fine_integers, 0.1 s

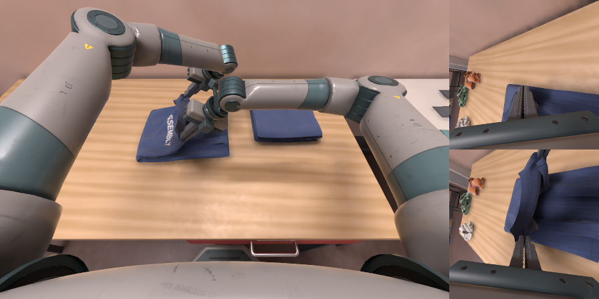R 534 140 927, 10 62 -78, 10 -78 -61, 5. L 774 157 922, 28 62 -74, 23 -79 -57, 3. Base. Head 0 55. Camera 129 0 1430, 57 0 -82, 0 -100 0
53408,14026,92748,-24675,-803,-1692,465,77368,15659,92175,-24455,-1764,-4543,272,0,0,0,-9,9602

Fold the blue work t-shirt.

53470,11665,90436,-24135,-850,-1638,642,77386,13414,90060,-23981,-1808,-4695,0,-3,2,-1,17,9594
